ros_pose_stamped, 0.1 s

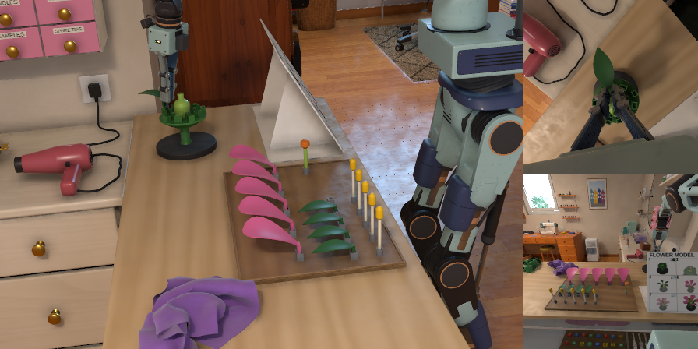R 756 -107 931, 13 -7 -99, -52 -86 -1, 8. Base. Camera 650 1708 1527, -6 -90 -42, -99 10 -7
pose: {position: {x: 0.7560, y: -0.1069, z: 0.9311}, orientation: {x: 0.960, y: -0.268, z: 0.075, w: 0.018}}
gripper: {position: 0.0077}
base: {forward: 0.0000, left: 0.0000, turn_left: 0.000}

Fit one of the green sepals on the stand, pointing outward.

pose: {position: {x: 0.7560, y: -0.1069, z: 0.9261}, orientation: {x: 0.960, y: -0.268, z: 0.076, w: 0.018}}
gripper: {position: 0.0000}
base: {forward: -0.0001, left: -0.0001, turn_left: 0.000}
